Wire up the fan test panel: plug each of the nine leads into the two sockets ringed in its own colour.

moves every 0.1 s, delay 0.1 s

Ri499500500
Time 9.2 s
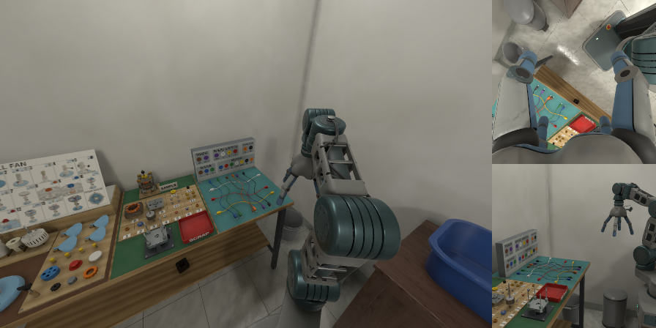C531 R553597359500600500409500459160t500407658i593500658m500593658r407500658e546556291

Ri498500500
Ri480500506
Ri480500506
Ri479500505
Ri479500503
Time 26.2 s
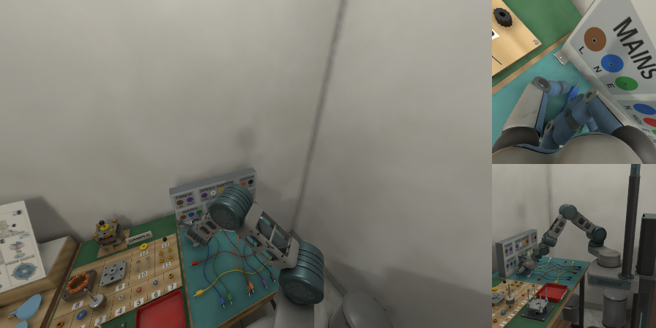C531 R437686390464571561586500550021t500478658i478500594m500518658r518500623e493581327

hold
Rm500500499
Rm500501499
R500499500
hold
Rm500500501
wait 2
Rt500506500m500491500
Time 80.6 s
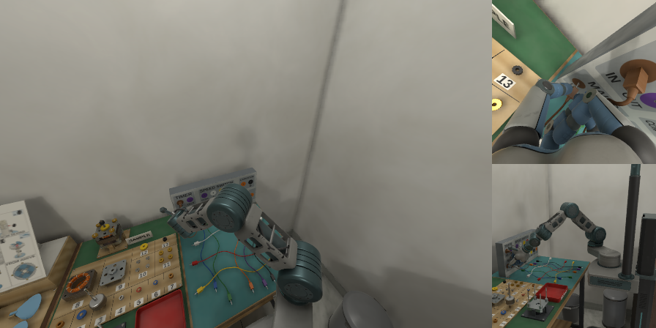C531 R424668391469572562589500545008t500483658i477500594m500510657r518500622e493578324

hold
hold
hold
R501500501
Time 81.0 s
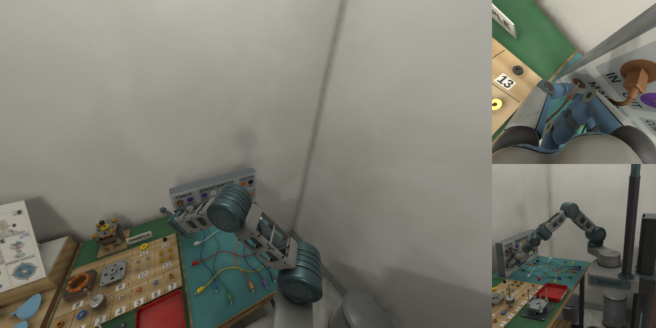C531 R424668391469572562589500545007t500484659i477500594m500510657r518500622e493578323

R502500499
R502500497
R502500496
hold
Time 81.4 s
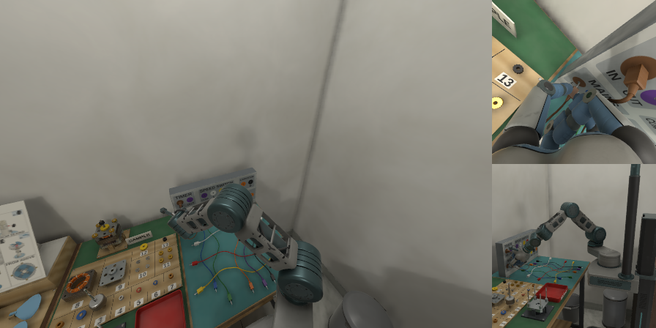C531 R424668390469572562590500545007t500483659i477500594m500510657r518500622e493578323

hold
hold
hold
hold
R499500502497500498500
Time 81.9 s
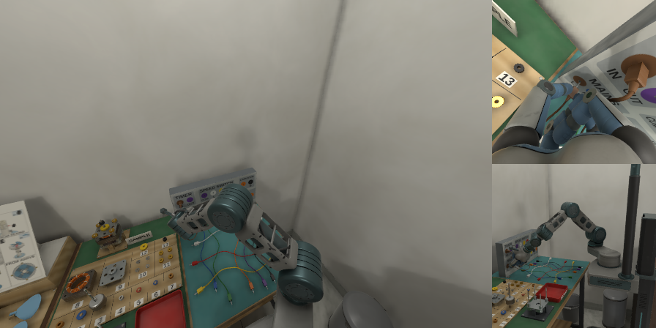C531 R425668389469572562590500545007t500483659i477500594m500510657r518500622e493578323

R498500505495499497500
R497500506496499498500
R497500505
R498500504499500500500
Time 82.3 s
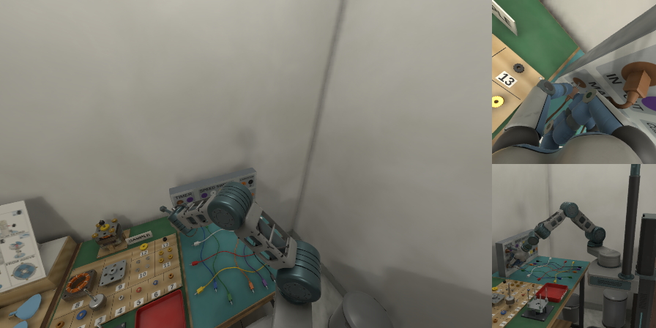C531 R424669391471576558589500545007t500483659i477500594m500510657r518500622e493578325

hold
Rt500501497m500496498
Rt500502496m500495497
Rt500503495m500493496
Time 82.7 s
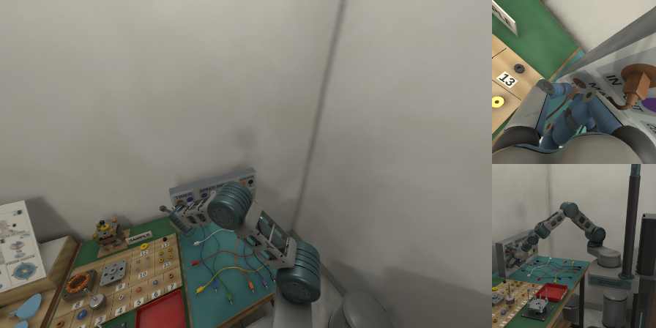C531 R424668391470576558589500546008t500482658i477500594m500509657r518500622e493578325

Rt500506496m500492495
Rt500508497m500491495
Rt500510499m500490495
hold
